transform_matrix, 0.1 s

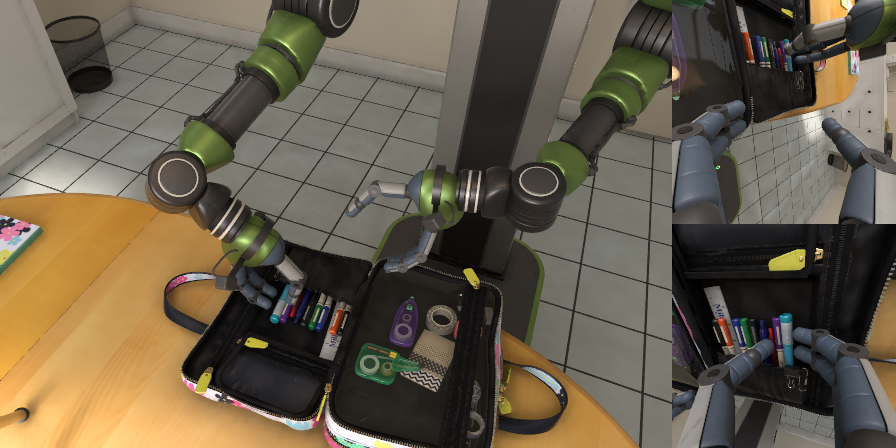R 580 -201 50, -3 26 -97, 12 -96 -26, 21, tips 0 -20 145, 12 18 146, -12 18 146. L 460 -92 110, 34 -67 -66, -17 -73 66, 85, tips 0 52 146, 12 -50 147, -12 -50 147. Camera 991 77 715, -63 -28 -72, -40 92 0
right matrix: 0.992 0.119 -0.032 0.580 0.123 -0.958 0.258 -0.201 0.000 -0.260 -0.966 0.050; gripper: 0.021; thumb: 0.000 -0.020 0.145; index: 0.012 0.018 0.146; middle: -0.012 0.018 0.146
left matrix: 0.927 -0.167 0.337 0.460 0.112 -0.733 -0.671 -0.092 0.359 0.660 -0.660 0.110; gripper: 0.085; thumb: 0.000 0.052 0.146; index: 0.012 -0.050 0.147; middle: -0.012 -0.050 0.147

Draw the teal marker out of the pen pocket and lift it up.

right matrix: 0.992 0.118 -0.034 0.579 0.123 -0.957 0.262 -0.195 -0.002 -0.264 -0.965 0.044; gripper: 0.022
left matrix: 0.927 -0.167 0.337 0.460 0.112 -0.732 -0.672 -0.092 0.359 0.660 -0.660 0.110; middle: -0.012 -0.051 0.147
